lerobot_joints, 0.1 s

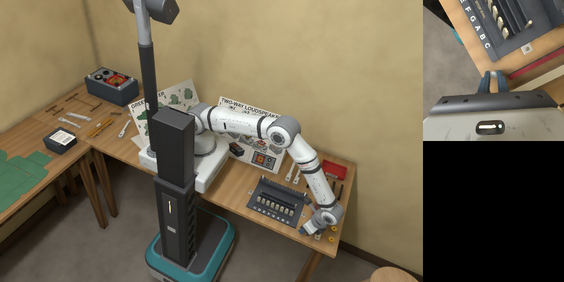R joints 100 65 75 5 58 -169, -19 -569 835, 13 30 -95, 92 -40 0, 15. Torso joints 599. Base. Camera -869 -493 2012, 67 31 -68, 46 -89 5
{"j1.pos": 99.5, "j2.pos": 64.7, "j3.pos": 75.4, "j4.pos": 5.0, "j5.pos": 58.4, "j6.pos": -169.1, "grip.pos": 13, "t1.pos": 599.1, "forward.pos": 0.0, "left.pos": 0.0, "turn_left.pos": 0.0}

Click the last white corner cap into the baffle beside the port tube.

{"j1.pos": 99.4, "j2.pos": 60.4, "j3.pos": 77.0, "j4.pos": 4.9, "j5.pos": 61.0, "j6.pos": -168.8, "grip.pos": 0, "t1.pos": 599.1, "forward.pos": -0.1, "left.pos": 0.0, "turn_left.pos": 0.0}
